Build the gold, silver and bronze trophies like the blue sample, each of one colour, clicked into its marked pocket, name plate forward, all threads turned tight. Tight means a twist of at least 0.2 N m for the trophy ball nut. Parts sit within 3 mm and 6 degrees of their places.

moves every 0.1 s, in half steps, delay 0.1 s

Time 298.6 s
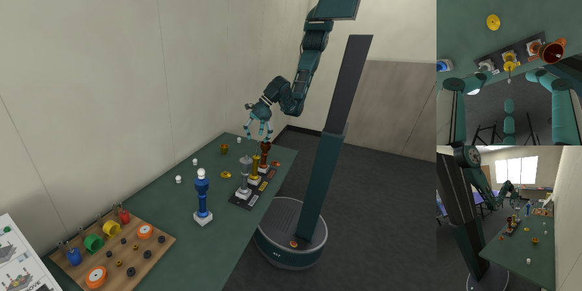C528 R549601466500600499599501510068t500458652i537521652m464521652e601581510

R464484561496526497500
R455504580498532498500
R454528590500534498500
R456544590502532498500
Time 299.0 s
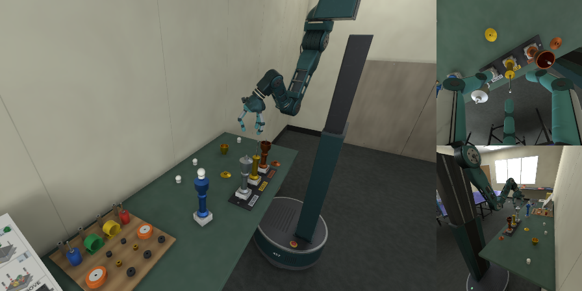C528 R542597477501600497600499492068t500458652i537521652m464521652e596580513

R458556587504530499500
R459560583504530501500
R461562583502530500500
R463562583502530500500
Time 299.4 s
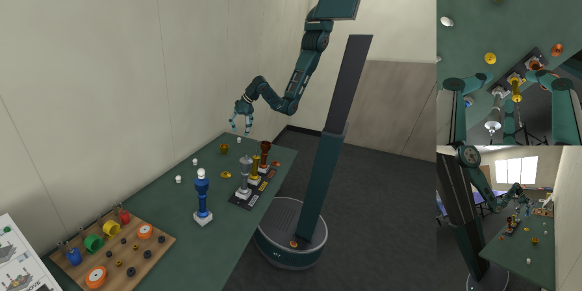C528 R533608496502600498595498470068t500458652i537521652m464521652e597583522

R463562583502530500500
R463562583504530503500
R465564584504530503500
R465564584504530503500
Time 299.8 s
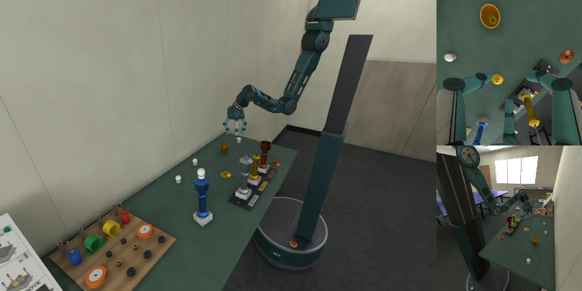C528 R525621513502600499586498450068t500458652i537521652m464521652e597584528

R465562584502528502500
R465562584502528502500
R467562580502530502500
R470560574502528502500
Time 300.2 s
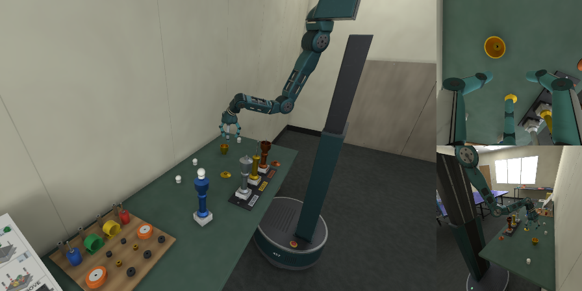C528 R518634531501600500574499433068t500458652i537521652m464521652e594584533

R477552559502524502500
R483542542502518502500
R493534521500510502500
R497528508
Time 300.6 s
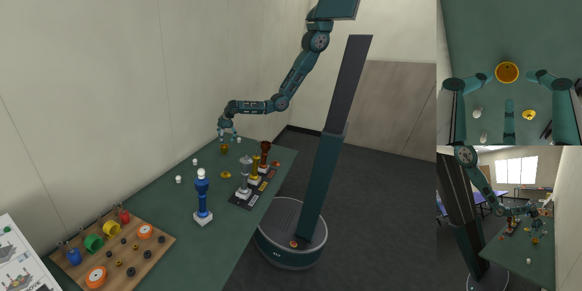C528 R513646544500600500561500421068t500458652i537521652m464521652e589581536

R500518500
R500510500502500500500
hold
hold
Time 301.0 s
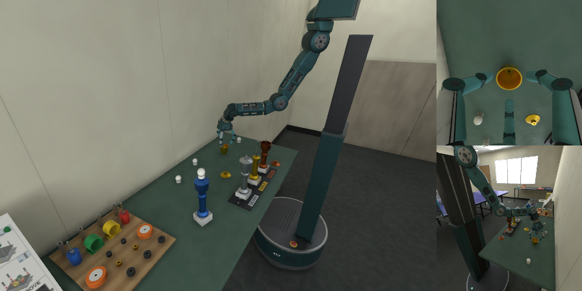C528 R512650545500600500560500420068t500458652i537521652m464521652e588581536

hold
R502516500
R502532500
R502542500
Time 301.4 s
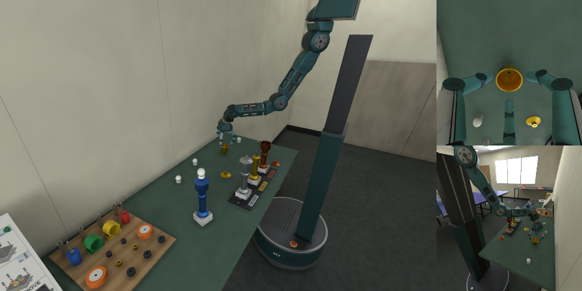C528 R512652545500600500560500420068t500458652i537521652m464521652e587581536

R500542502
R498538502
R498528500
R500516500
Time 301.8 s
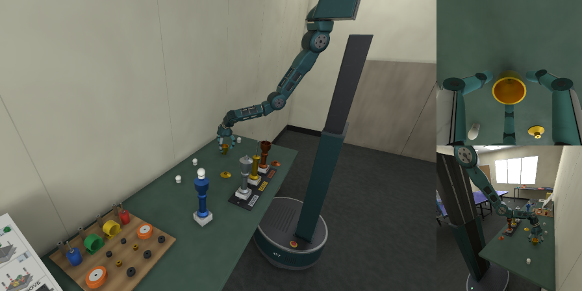C528 R512661545500600500560500420068t500458652i537521652m464521652e585579536

hold
hold
hold
Rt500505500i495497500m504497500
R500500500498500500500t500511500i491495500m509495500
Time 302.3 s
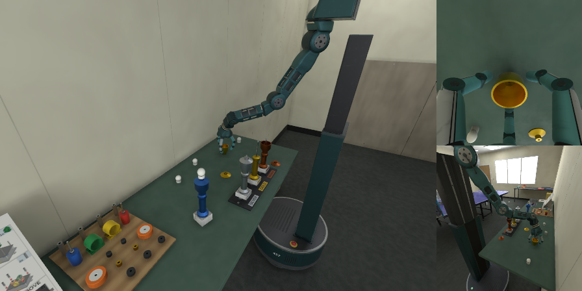C528 R512662545500600500560500420068t500458652i537521652m464521652e584579536

Rt500501500i498499500m501499500
Rt500505499i493496498m507496498
Rt500503500i497498500m503498500
hold
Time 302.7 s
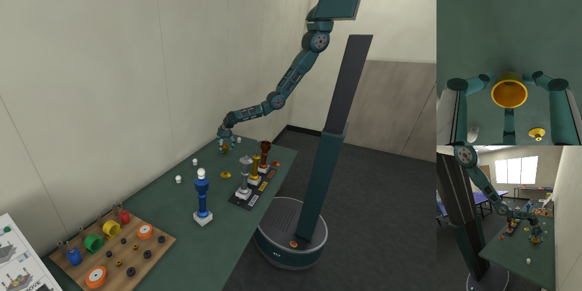C528 R512662545500600500560500420054t500464652i530517652m470517651e584579536

Rt500501500i498499500
Rt500505498i491495497m508495497
Rt500511496i485491494m515492494
Rt500512496i484491494m516491494
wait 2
R500492498
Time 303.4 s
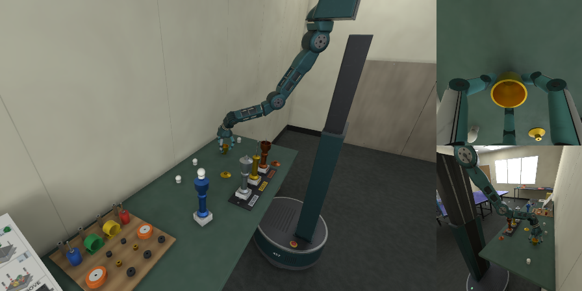C528 R512662545500600500560500420050t500466652i529517652m472516652e584579536

R501478494502498500500
R504464484502492498500
R511454467502486498500
R516444448502480498500
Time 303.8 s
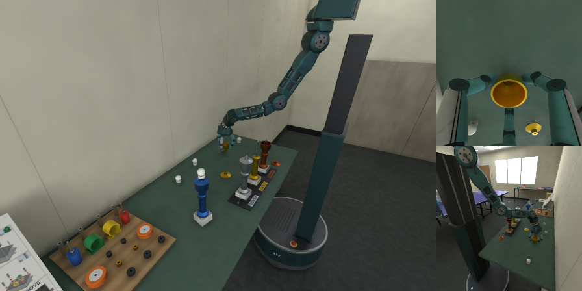C528 R513657543500600501563500422050t500466652i529517652m472516652e586580536

R521436432503474496500
R524430425503472496500
R526428421501472496500
R528428421501470496500
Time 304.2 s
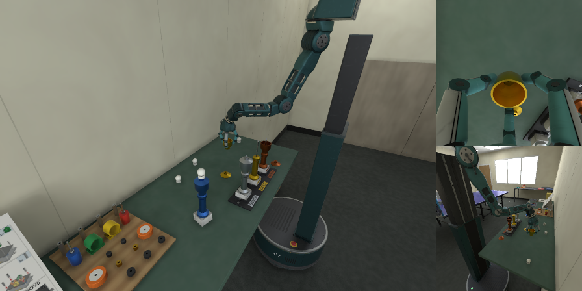C528 R517643528502600503576501435050t500466652i529517652m472516652e593583532

R528428421500470498500
R530428424498472498500
R532428424498472498500
R532428424498470498500
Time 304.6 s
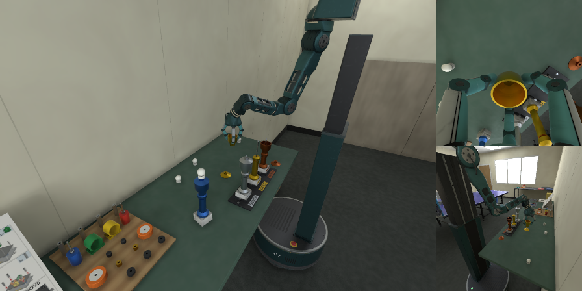C528 R524628512502600503588500452050t500466652i529517652m472516652e597584528

R532426426498470498500
R532426426498472500500
R534426426498472500500
R536426427498470500500
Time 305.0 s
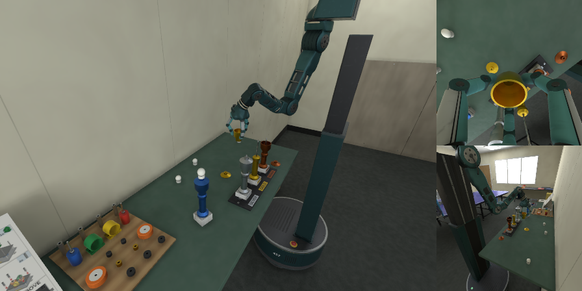C528 R530612496501600503596500472050t500466652i529517652m472516652e597583523

R538426427498468500500
R539428429496468499500
R542430428496468499500
R548442424496468499500
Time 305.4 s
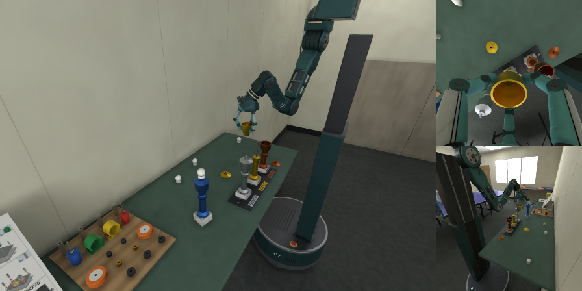C528 R539597481500600502600500495050t500466652i529517652m472516652e595580515

R553456421498466500500
R549476431498468500500
R539496447498474500500
R525510469498482500500
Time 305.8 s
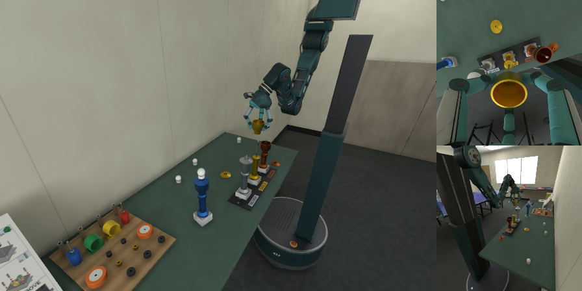C528 R549589466500600500598500518050t500466652i529517652m472516652e596577506

R512518486
R505518497500496500500
R500512500
R500506500
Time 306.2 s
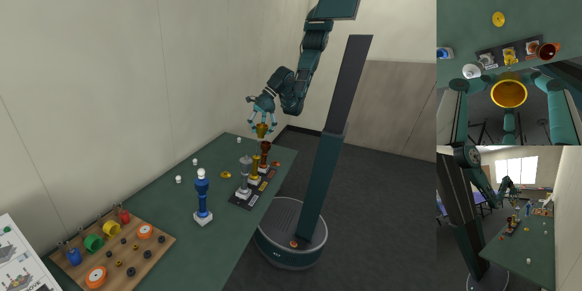C528 R551592463499600500597500524050t500466652i529517652m472516652e599578506

hold
hold
hold
R493508509
R485518516
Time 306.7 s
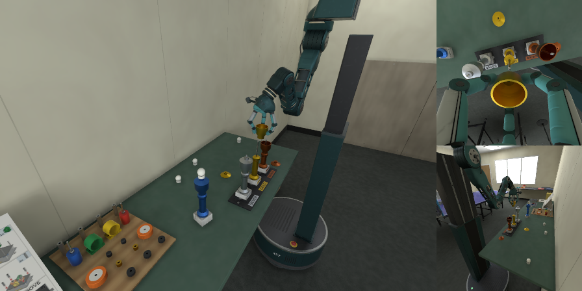C528 R551593463499600500597500524050t500466652i529517652m472516652e599578506

R488522514
R495522507
R502526502
R502530500
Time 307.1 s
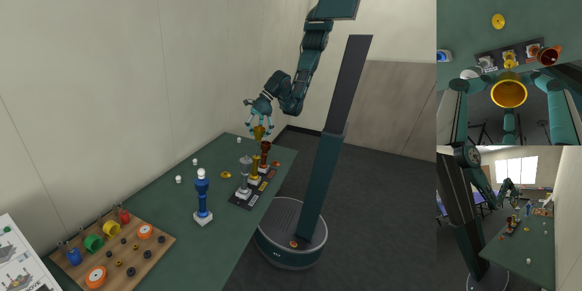C528 R549597465500600500597500524050t500466652i529517652m472516652e599580509

R500542498
R500558500
R500570500
R500572502
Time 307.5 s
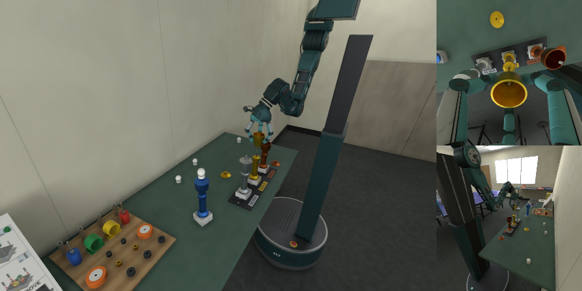C528 R549606465500600500597500524050t500466652i529517652m472516652e602582513

R500558500
R500540500
R500518500
hold
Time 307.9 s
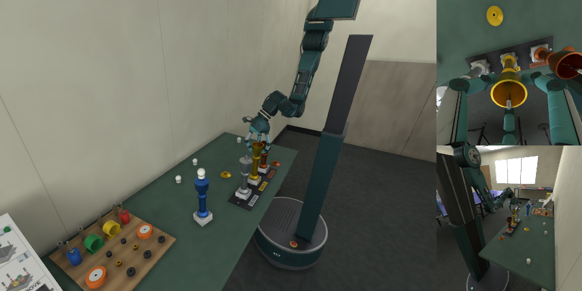C528 R549618465500600500597500524050t500466652i529517652m472516652e606584517

R500500500
hold
Rt500508498i488494496m512494496
Rt500503499i496498499m504498499
Rt500499500i501500500m499500500
Rt500499500i501501500m499501500
Rt500498500i501501500m499501500
Rt500498500i502501500m498501500
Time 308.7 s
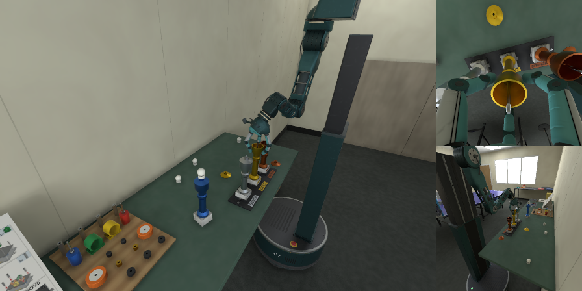C528 R549619465499600500597500524053t500465652i530517652m470517652e606584517

Rt500496500i503502500m497502500
Rt500497500i503502500m496502500
Ri503502500
Rt500499500
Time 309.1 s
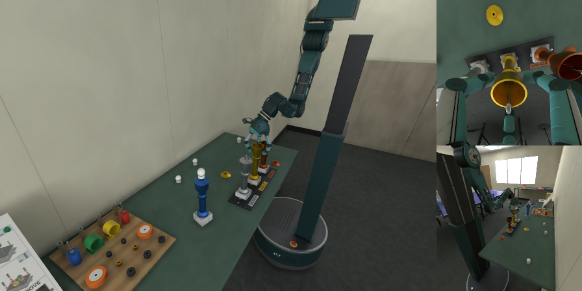C528 R549619465499600500597500524060t500461652i533519652m467519652e606584517

R500496500t500499500m499501500
R500478500
R500454500
R500432500
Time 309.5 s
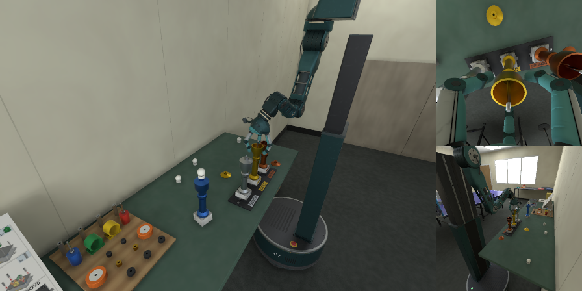C528 R549617465499600500597500524064t500460652i535520652m465520652e605584517

R500422500m499500501
R498434500500502498500
R496452501498504498500
R488468502496512497500
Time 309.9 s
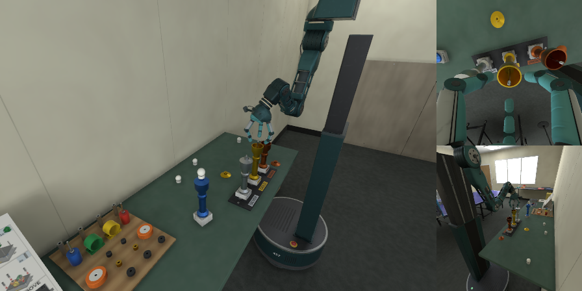C528 R549603465500600500597500524064t500460652i535520652m464521653e602582512

R477476505495520495500
R463486515495528495500
R456494526495534495500
R453506539497538495500
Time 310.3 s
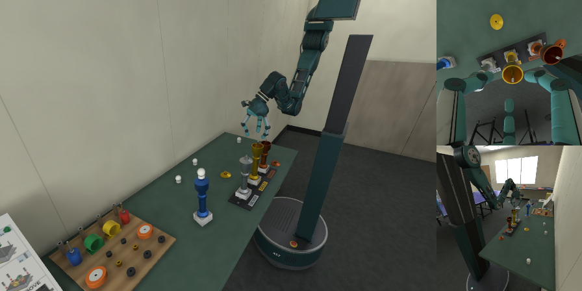C528 R544598467502600496600498508065t500460652i535520652m464521653e595579510

R456520550499538494500
R465534559499538494500
R472540564499538494500
R479544570501536494500
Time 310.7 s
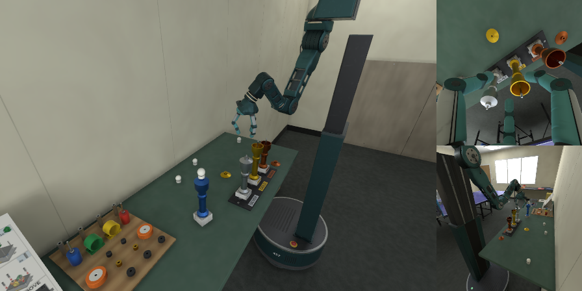C528 R536601476505600493598494484065t500460652i535520652m464521653e592579513

R481544570503536494500
R485546571503538494500
R485544571503538494500
R487542571503536494500
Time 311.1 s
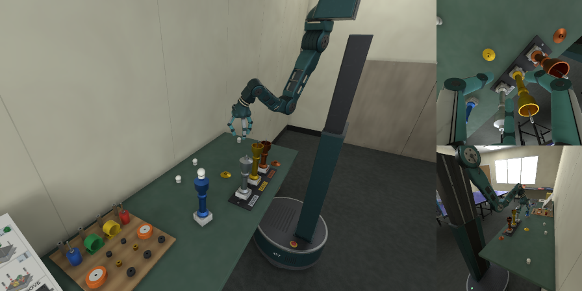C528 R532611490508599492590490458065t500460652i535520652m464521653e593581519

R489540571503536494500
R491540571503538494500
R493538572503538494500
R495536570503538494500
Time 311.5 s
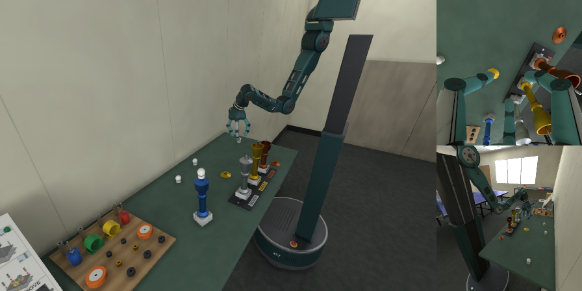C528 R529619505510599491575487435065t500460652i535520652m464521653e593582525

R497536570503536494500
R497534570505536497500
R499532571505538497500
R501532571505538497500
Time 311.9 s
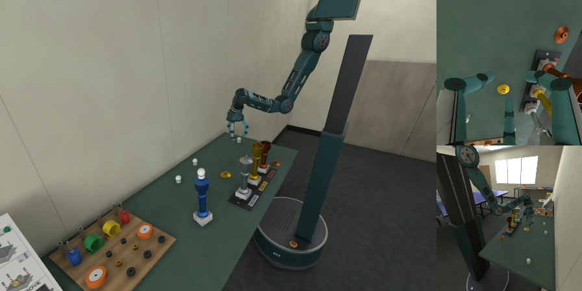C528 R529627520511599490554485417065t500460652i535520652m464521653e593583530

R505532572505538497500
R505530572506536499500
R507528572506538499500
R509526572506538499500
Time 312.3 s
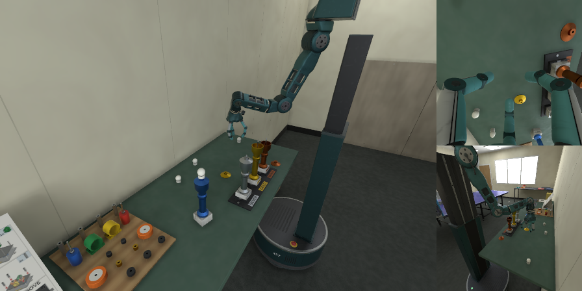C528 R529634535511599490529487405065t500460652i535520652m464521653e593583534

R509526570506536499500
R511524571506536501500
R513522573506538501500
R515522573506538501500
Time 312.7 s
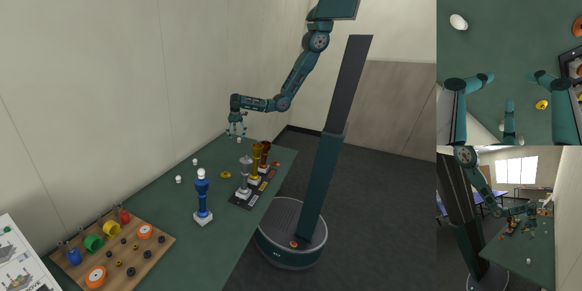C528 R531639550509599491502491400065t500460652i535520652m464521653e592583539

R517522571506536501500
R519520572508536501500
R519518572508538501500
R519518572508538503500
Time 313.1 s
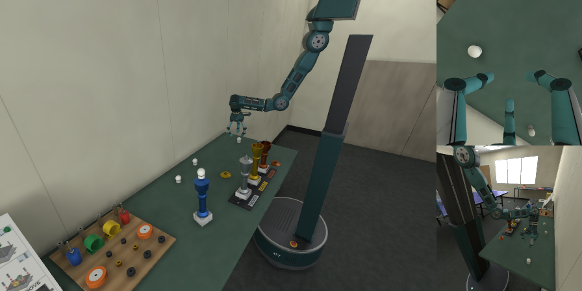C528 R535644566506600493475495403065t500460652i535520652m464521653e592583544

R522518570508536503500
R520516566508534503500
R517516557508534503500
R514514543506528503500
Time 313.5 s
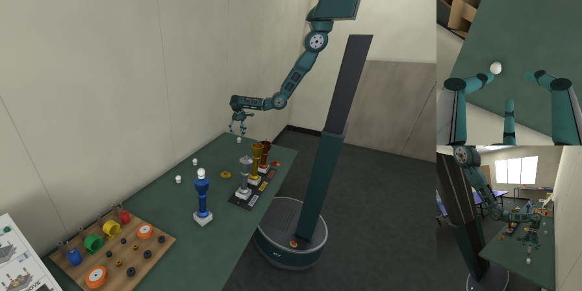C528 R539647580502600497451498413065t500460652i535520652m464521653e592582549

R510514528506520503500
R504518513
R502524502
R500518500500500500500
